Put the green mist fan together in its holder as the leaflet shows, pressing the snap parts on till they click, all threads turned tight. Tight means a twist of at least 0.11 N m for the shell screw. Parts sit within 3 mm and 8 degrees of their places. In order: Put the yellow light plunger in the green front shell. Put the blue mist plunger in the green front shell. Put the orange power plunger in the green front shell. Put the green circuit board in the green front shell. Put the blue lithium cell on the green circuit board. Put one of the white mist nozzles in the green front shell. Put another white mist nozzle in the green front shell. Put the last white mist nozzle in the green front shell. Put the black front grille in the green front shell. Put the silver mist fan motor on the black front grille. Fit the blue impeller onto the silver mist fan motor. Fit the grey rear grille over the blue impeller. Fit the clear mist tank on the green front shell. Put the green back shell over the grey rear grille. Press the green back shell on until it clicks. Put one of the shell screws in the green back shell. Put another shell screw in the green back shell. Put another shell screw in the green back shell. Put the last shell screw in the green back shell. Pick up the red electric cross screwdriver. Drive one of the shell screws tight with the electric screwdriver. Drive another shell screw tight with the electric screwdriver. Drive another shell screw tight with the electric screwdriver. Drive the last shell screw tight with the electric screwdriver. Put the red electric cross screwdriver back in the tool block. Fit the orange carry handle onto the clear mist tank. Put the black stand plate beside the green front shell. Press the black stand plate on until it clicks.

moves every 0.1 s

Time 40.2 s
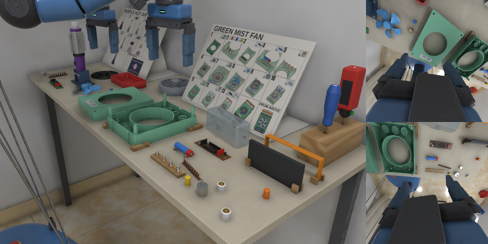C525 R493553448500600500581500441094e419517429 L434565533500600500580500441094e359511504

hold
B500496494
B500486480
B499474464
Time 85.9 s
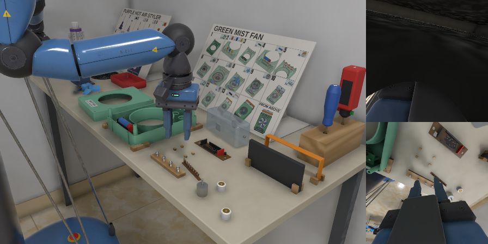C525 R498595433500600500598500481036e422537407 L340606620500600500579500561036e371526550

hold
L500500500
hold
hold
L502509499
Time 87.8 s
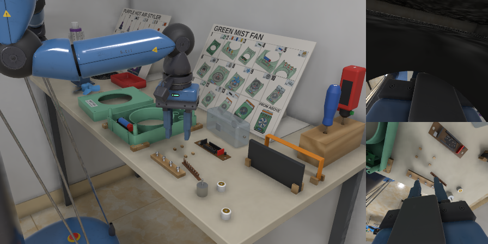C525 R498595433500600500598500481036e422537407 L341610620500600500579500561019e370525551

L505482501
L512475503
L524471506
L534470508
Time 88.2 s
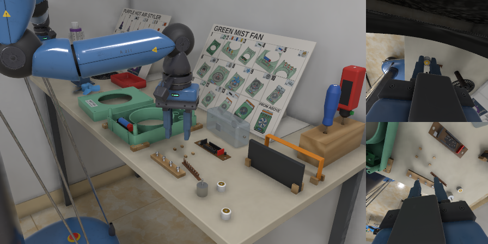C525 R498595433500600500598500481036e422537407 L349598622500600500579500561019e374527548

L541473509
L545476510
L547479508
L547482507
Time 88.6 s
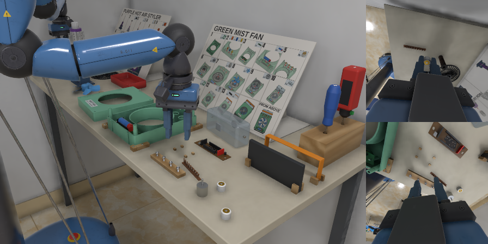C525 R498596433500600500598500481036e422537407 L369588626499600500579500561019e381528547

L548486506
L549489503500501499500
L551493499500505499500
L551499494500510499500
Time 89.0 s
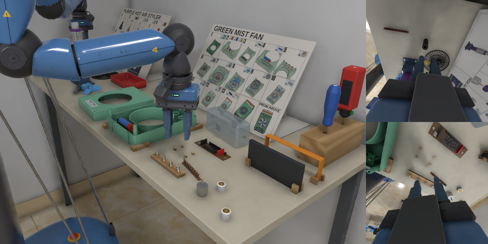C525 R498595433500600500598500481036e422537407 L391584627500600500583500556019e388529547

L548505487500513500500
L544509480500514500500
L539512472500514499500
L534514465500514499500
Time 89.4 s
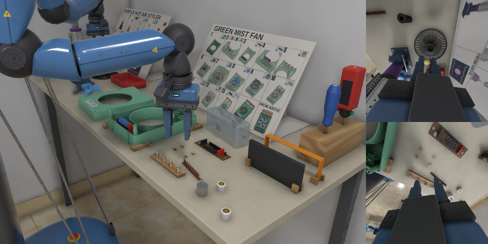C525 R498596433500600500598500481036e422537407 L410589617500600500593500538019e394532540

L529513460500514500500
L525511457500514500500
L522510455499514499500
L521508454499515499500
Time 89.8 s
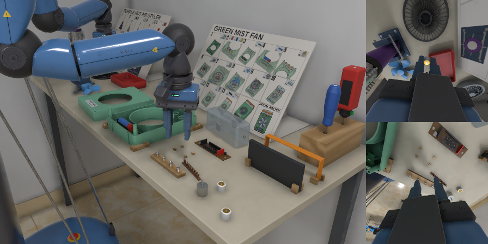C525 R498596433500600500598500481036e422537407 L421594597500600500599500516019e394536524

L519507453500515500500
L517508452500514500500
L515508454499513499500
L514507458499512499500
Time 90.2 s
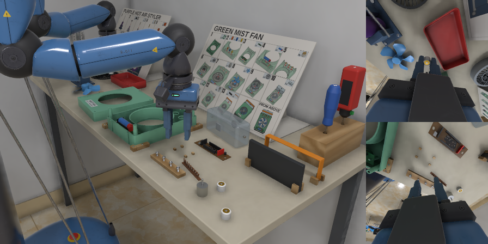C525 R498596433500600500598500481036e422537407 L428597577500600500600500495019e388537509

L510508468500509500500
L506508480500506500500
L503505491
hold
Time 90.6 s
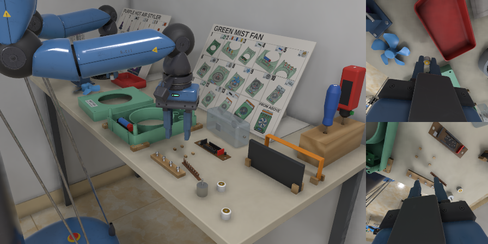C525 R498596433500600500598500481036e422537407 L431599569500600500599500487019e385537504

hold
hold
hold
L500500500500501500500
R500497500 L500497500
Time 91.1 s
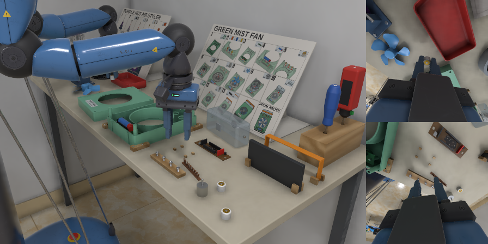C525 R498595433500600500598500481036e422537407 L431599569500600500599500487019e385537504

R500491500e500491500 L500491500500500500500e500491500
R500483500e500482500 L499483500e500482500
R500480500e500478500 L499479500e500478500
R500481500e500480500 L500481500e500480500
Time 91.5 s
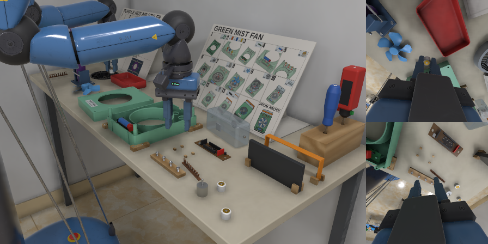C525 R498588433500600500598500481036e422530407 L431592569500600500599500487019e385531504

R500486500e500485500 L500486499e500485500
R500494500 L500494500
hold
hold
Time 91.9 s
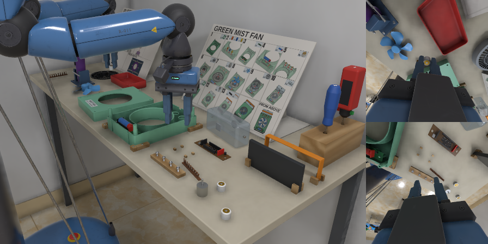C525 R498586433500600500598500481036e422527407 L431589569500600500599500487019e385527504

hold
hold
R502501494500505500500 L509497490500504500500
R505502489500510500500 L518493479500508500500
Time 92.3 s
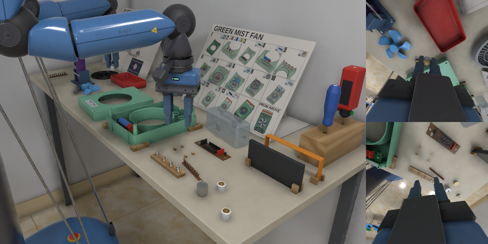C525 R499586431500600500597500475036e422527407 L433589566500600500598500483019e384527504

R507503484500514500500 L525489470500511500500
R509504481500517500500 L531486465499513500500
R509505480500518500500 L532483463499514500500
R509505480500519500500 L532480464499514499500
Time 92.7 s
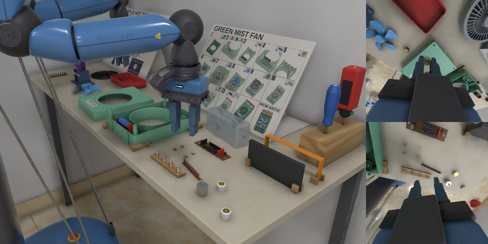C525 R503588423500600501587501451036e424527408 L447582551499600501593501463019e382527504

R509504479499519500500 L532481464499514499500
R510504480499518500500 L533484463499515500500
R510504480500518500500 L534486462499515500500
R509505480500518500500 L534489461499514499500
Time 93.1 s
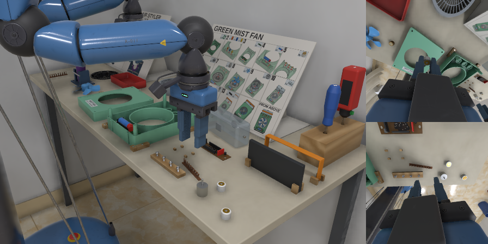C525 R507590414499600501570501429036e427527410 L461575534500600500583500444019e386527508

R510504480499518499500 L534492461499514499500
R510504480499518500500 L535496461500515500500
R510504480500518500500 L535502462500515500500
R510505480500518500500 L534509463499514500500
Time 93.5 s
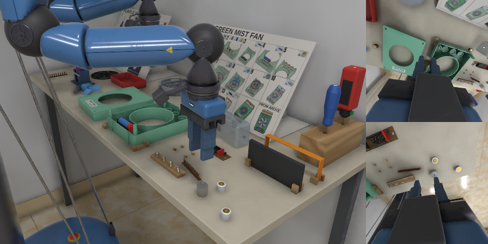C525 R511592405500600501547500412036e431527410 L477575517500600501568501427019e396527510

R510505481500518500500 L531518466499511500500
R511505481500519500500 L527528470499507499500
R511505481499518500500 L520537477499503499500
R509506481499518500500 L514543485
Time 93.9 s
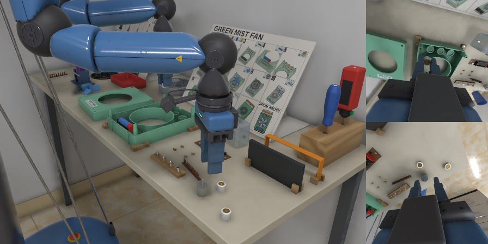C525 R516595396500600500521500402036e437527409 L487589505500600500561500421019e407525508

R508507481500518500500 L508540492
R508508481500518500500 L504532497
R507508481499518500500 L501519499
R507509481499518499500
